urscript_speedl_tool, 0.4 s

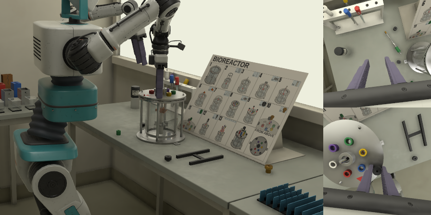R 6 402 1836, 1 100 0, 9 0 -100, 25. L -81 325 2198, 23 97 12, 47 0 -88, 47. Base. Camera 607, 1 24 97, 100 -4 0

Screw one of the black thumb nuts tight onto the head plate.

speedl(in_tool([0.000, 0.001, 0.000, -0.01, 0.00, 2.20]), a=5) # right
rq_move(255) # right
speedl(in_tool([0.000, 0.000, 0.000, 0.00, 0.00, 0.00]), a=5) # left
rq_move(162) # left
set_base([0.000, 0.000, 0.000])
